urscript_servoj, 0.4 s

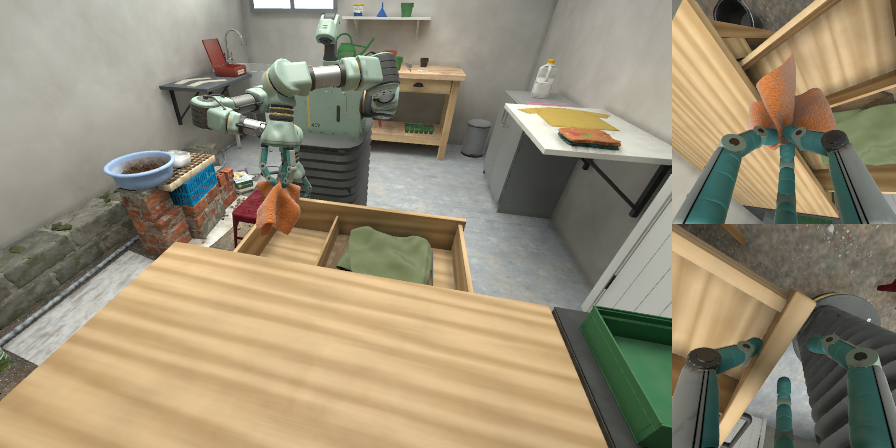R joints 94 21 -102 120 -122 94 71, 393 -47 796, 2 1 -100, -100 0 -2, 58, tips 0 -35 146, 33 19 147, -33 19 147. L joints 116 7 -109 65 -102 92 -152, 643 23 1000, 31 -1 -95, -95 0 -31, 7, tips 0 8 144, 5 -11 144, -14 -3 146. Torso joints 247. Base. Camera 1297 332 1358, -80 -19 -57, -24 97 1
servoj([1.6405, 0.3728, -1.7824, 2.0946, -2.1296, 1.6417, 1.2318]) # right
rq_move(151) # right
set_thumb([0.000, -0.035, 0.146]) # right
set_index([0.033, 0.019, 0.147]) # right
set_middle([-0.033, 0.019, 0.147]) # right
servoj([2.0258, 0.1191, -1.9016, 1.1320, -1.7826, 1.6028, -2.6530]) # left
rq_move(243) # left
set_thumb([0.000, 0.008, 0.144]) # left
set_index([0.005, -0.011, 0.144]) # left
set_middle([-0.014, -0.003, 0.146]) # left
set_torso([0.247])
set_base([0.000, 0.000, 0.0000])

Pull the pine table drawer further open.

servoj([1.6388, 0.3706, -1.7809, 2.1100, -2.1215, 1.6474, 1.2407]) # right
rq_move(177) # right
set_thumb([0.000, -0.015, 0.139]) # right
set_index([0.032, 0.019, 0.147]) # right
set_middle([-0.032, 0.019, 0.147]) # right
servoj([2.0270, 0.1217, -1.9001, 1.1384, -1.7827, 1.6013, -2.6522]) # left
rq_move(197) # left
set_thumb([0.000, -0.019, 0.125]) # left
set_index([-0.024, 0.014, 0.114]) # left
set_middle([0.023, 0.013, 0.114]) # left
set_base([0.000, 0.000, -0.0001])
